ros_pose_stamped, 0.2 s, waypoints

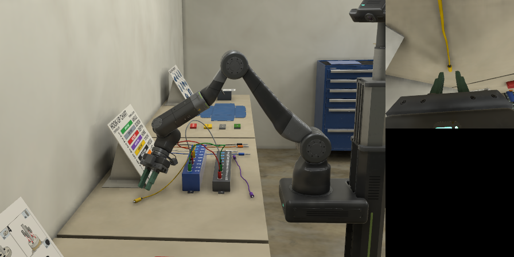R 700 104 852, 37 52 -77, -81 58 0, 28. Base. Camera 369 1689 1487, 9 -96 -25, -100 -8 -2
pose: {position: {x: 0.6997, y: 0.1037, z: 0.8521}, orientation: {x: -0.429, y: 0.836, z: 0.157, w: 0.304}}
gripper: {position: 0.0277}
base: {forward: 0.0000, left: 0.0000, turn_left: 0.000}

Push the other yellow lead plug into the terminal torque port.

pose: {position: {x: 0.6993, y: 0.1039, z: 0.8516}, orientation: {x: -0.430, y: 0.835, z: 0.156, w: 0.305}}
base: {forward: -0.0001, left: -0.0001, turn_left: 0.000}
